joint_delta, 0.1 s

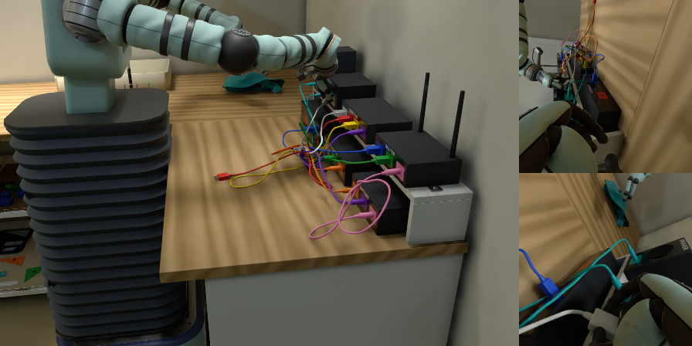R joints 74 29 -62 57 109 -60 -44, 624 -33 125, 28 -4 -96, 5 100 -2, 8, tips 14 25 91, 15 54 94, 5 38 52. L joints 39 84 -55 100 131 -27 -97, 508 347 118, 61 5 -79, -9 100 0, 8, tips 14 -25 90, 15 -54 92, 6 -37 62. Torso joints 266. Base. Camera 258 -1318 531, 12 90 -43, 99 -14 -2

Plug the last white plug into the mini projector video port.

R501498501495502498499497t500499500i501500500m500500500 L500499500498501499499499t500500500i500500500m500500499 B500500500
